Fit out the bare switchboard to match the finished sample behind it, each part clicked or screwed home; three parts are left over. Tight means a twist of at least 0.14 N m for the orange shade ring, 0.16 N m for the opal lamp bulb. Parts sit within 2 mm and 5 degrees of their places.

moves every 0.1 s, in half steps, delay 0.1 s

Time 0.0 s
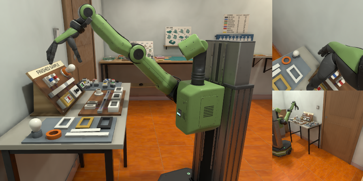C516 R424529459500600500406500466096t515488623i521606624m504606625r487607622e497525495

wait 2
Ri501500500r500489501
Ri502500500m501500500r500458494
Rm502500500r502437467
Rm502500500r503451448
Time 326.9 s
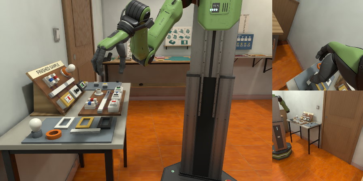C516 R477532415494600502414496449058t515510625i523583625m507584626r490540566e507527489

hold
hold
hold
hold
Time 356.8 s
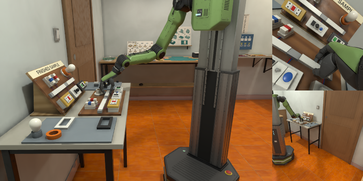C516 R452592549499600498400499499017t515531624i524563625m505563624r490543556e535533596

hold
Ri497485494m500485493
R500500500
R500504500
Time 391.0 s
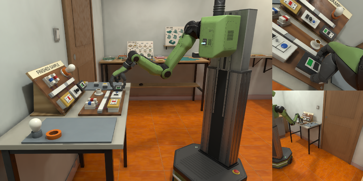C516 R468587564500600501400500499052t514512624i524579626m507580625r490543556e549569602

R501498497497504499500
R502500496
R503500498
R504500499500498500500
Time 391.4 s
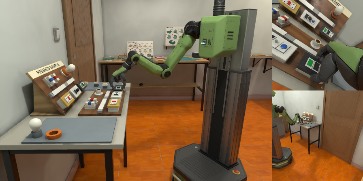C516 R468587564500600500400500501052t514512624i524579626m507580625r490543556e549569602

R504500499503496501500t504525496i498489498
R504500502
R502500503
R499500503500502500500t502526495i499486498m500486497
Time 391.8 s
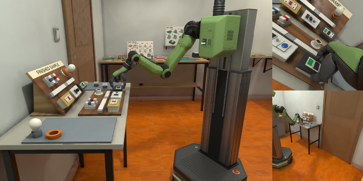C516 R468587564500600501400500499052t515513624i523580625m506580625r490543556e549569602

R497500502t502527495
R497500502499504498500
R499500498500502500500
R501500497500498500500t502527495m499487497
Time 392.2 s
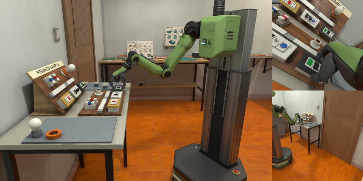C516 R468587565500600500400500501052t515512624i523580625m507580625r490543556e549569602

R502500499
Rt502525495i499488498
hold
hold
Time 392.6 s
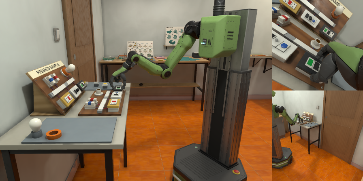C516 R468587564500600500400500500052t515512624i523580625m506580625r490543556e549569602

R500502500t503537491i499482497m500482495
R500508500t504546485i498477496m499477493
R500516500
R500520500t504547484i498476495m499476493
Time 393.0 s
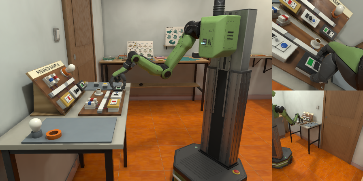C516 R468588564500600500400500500052t515513624i524579625m506580625r490543556e549569602

R502528499499500498500
R500532500
R500532500
hold
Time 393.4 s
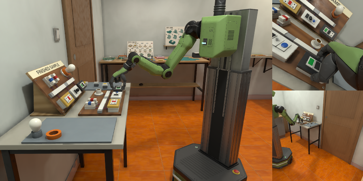C516 R468589564499600499400499500051t514513624i523579625m506579625r490543556e550570602

hold
R500518500
R500506500
R500500500
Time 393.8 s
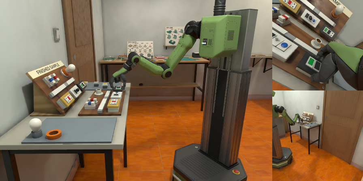C516 R468589564499600499400499500051t514513624i523579625m506579625r490543556e550570602

R502494499502498499500
R502492499
R500494500500500500500
hold
hold
